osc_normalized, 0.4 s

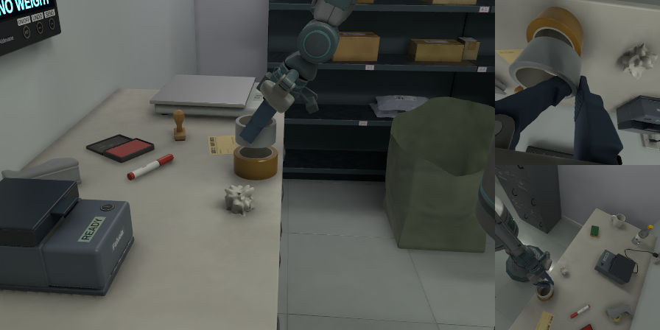R 367 -544 1008, 30 -46 -84, 85 53 0, 9. Camera 999 148 1378, -61 -67 -43, -74 67 1

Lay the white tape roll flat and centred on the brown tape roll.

[-0.054, -0.039, -0.103, 0.009, -0.007, -0.032, 1.00]
